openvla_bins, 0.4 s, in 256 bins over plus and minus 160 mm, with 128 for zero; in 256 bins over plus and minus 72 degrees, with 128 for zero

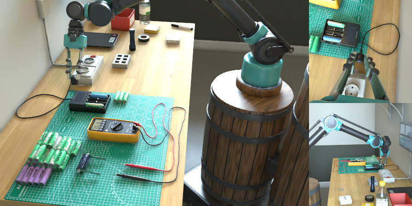R -333 -117 1457, -8 99 10, -99 -9 12, 23. Camera 813, 1 -83 -56

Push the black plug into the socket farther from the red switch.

137 78 150 128 126 127 0
